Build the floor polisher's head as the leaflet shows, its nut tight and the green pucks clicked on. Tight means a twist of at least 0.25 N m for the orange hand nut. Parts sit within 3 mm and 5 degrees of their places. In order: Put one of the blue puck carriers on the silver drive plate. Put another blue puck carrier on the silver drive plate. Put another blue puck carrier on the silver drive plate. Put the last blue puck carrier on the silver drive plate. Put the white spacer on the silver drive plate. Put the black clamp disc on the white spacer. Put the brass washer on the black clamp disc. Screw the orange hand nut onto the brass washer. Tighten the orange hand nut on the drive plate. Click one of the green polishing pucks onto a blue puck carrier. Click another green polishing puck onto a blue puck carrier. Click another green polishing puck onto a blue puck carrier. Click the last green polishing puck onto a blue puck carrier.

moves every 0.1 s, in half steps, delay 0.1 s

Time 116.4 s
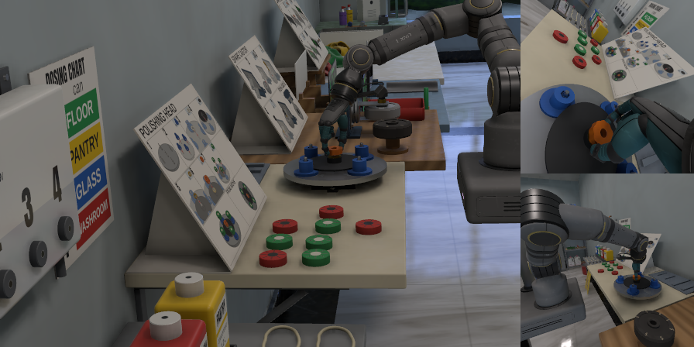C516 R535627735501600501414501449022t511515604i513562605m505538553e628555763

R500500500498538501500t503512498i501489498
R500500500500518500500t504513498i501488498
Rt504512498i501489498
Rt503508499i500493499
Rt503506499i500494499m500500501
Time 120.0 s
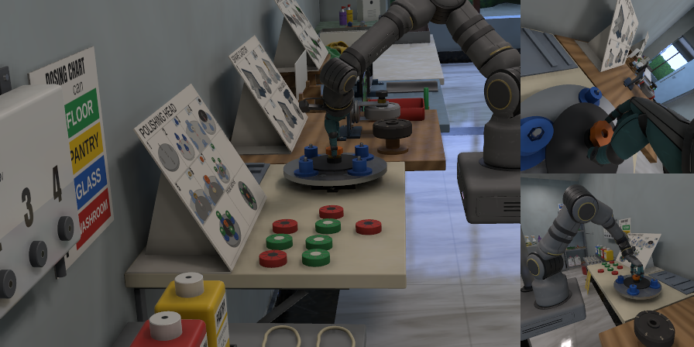C516 R534627735500600500485500599030t513510604i512569606m505537562e603545743

R502500499500392500500e586478525
R502500499500408500500
R500498500500430500500
R498498501498452501500
R498498501498474501500
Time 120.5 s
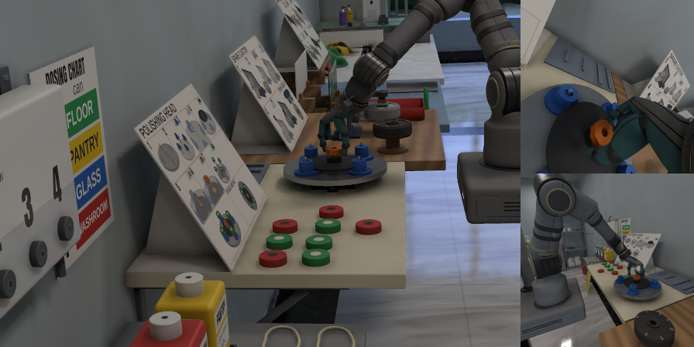C516 R535627735500600501426499567030t513510604i512569606m505537562e618542748

R498500501
hold
hold
Rt500505500i500495500
R499500503500500500500i500490500
Rt500505500i500495500
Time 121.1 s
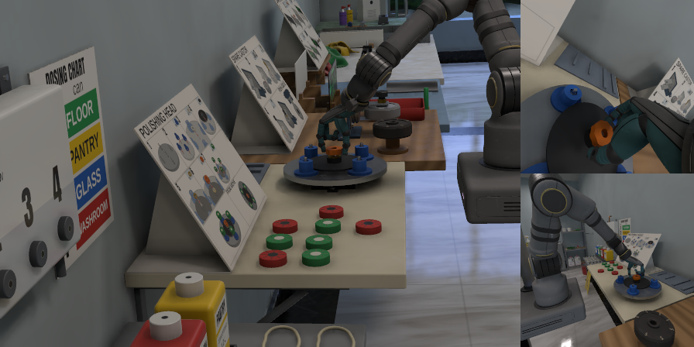C516 R535627735500600500423500564026t513512604i512566606m505537562e620543749

Rt500504500
R500500500t500499500i500497499
Rt500505499i501491498m500500499
Rt501510498i502486497m500500497
Rt501513498i502484497
R500498500500510500500m500500497
R500498500500528500500m500500497
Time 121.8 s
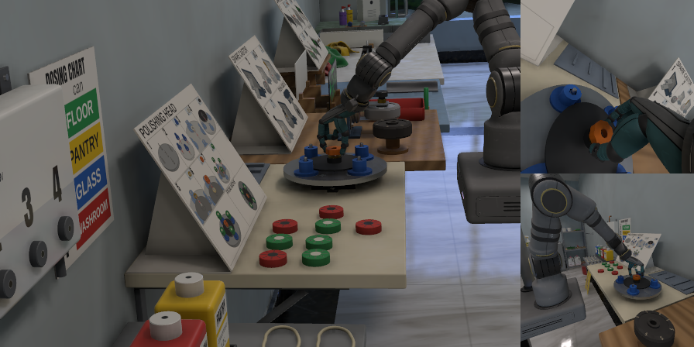C516 R535627736500600500424500565021t513515604i513562605m505537559e619543748

R500500500500552500500
R499500498500572500500t501513498m500500497
R499500498500592500500e426514475
R500498500500610500500
R500500500500620500500m500500498
